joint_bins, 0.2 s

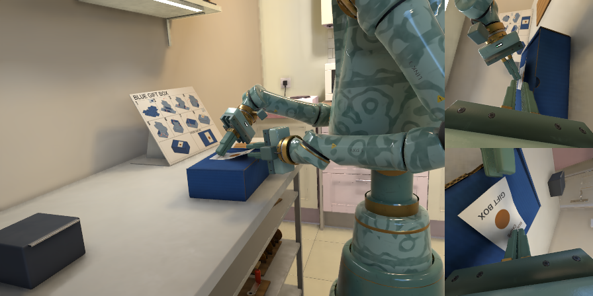R joints 17 -2 -30 96 59 -80 74, 440 81 955, 28 73 -63, 20 59 78, 1. L joints -33 12 -18 123 60 -4 31, 332 107 966, 90 -42 -13, -12 5 -99, 12. Torso joints 431. Base. Camera -21 945 1173, 46 -86 -21, -89 -45 -8

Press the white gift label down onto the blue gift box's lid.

128 128 128 128 128 128 128 14 118 156 133 139 135 143 134 28 128 128 128 128
